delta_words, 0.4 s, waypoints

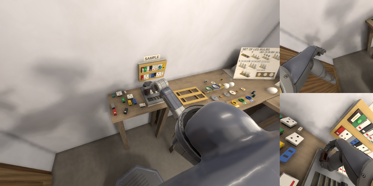R 52 533 554, -10 98 16, -32 -18 93, 39, tips 15 19 124, 24 73 125, 6 73 125, -10 42 56, -22 42 51. L -467 272 30, 0 100 0, 57 0 -82, 96, tips 15 12 123, 21 -106 124, 4 -106 125, -13 -107 122, -28 -104 102. Base. Head -35 45. Camera 587, 0 70 71, 100 0 0

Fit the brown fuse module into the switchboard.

R left 3 down 3 away 1 tipnear 1 tipright 4 close 15t501516497i499492499m500492498r499499501l500500500 L tipaway 0 B500500500
